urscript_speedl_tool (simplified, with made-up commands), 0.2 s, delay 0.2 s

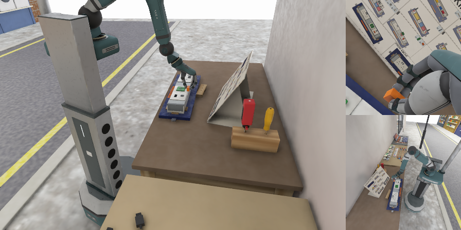R 70 557 1150, -1 100 -2, 98 1 -19, 10, tips 15 33 125, 24 59 126, 7 59 126. Base. Camera 688, -2 54 84, 100 3 0

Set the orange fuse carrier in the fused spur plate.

speedl(in_tool([-0.013, -0.134, 0.050, 0.01, -0.01, 0.05]), a=5)
rq_move(255)
set_thumb([0.000, 0.000, 0.000])
set_index([0.000, 0.000, 0.000])
set_middle([0.000, 0.000, 0.000])
set_base([0.002, 0.000, 0.00])
